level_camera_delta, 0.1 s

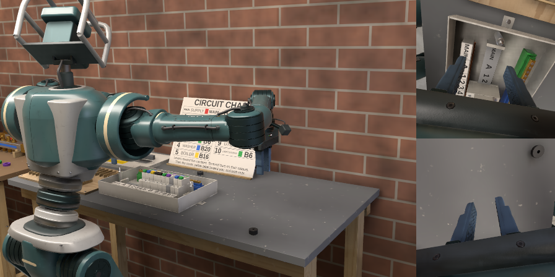R 152 425 1392, 0 100 0, -58 0 -82, 30. L -331 458 1687, 0 100 -1, 58 1 82, 58. Base. Camera 569, -1 23 97, 100 3 0

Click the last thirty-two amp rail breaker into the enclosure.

R500500500 L440502528500500501500 B500500500
